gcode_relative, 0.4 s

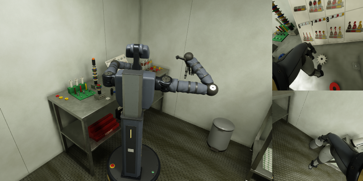R 331 -430 1084, 0 0 -100, 87 -50 0, 96, tips 15 -12 123, 21 106 124, 4 106 125, -13 107 122, -28 104 102. L 670 163 847, 32 4 -95, 11 -99 0, 30, tips 16 -15 107, 16 -78 108, 6 -43 74, -10 -40 66, -22 -39 59. Base. Camera -1067 -161 1613, 88 13 -46, 15 -99 2

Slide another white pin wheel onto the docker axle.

T2 G91 G1 X3.0 Y4.5 Z-5.6 A0.0 B0.2 C0.4 S30.6
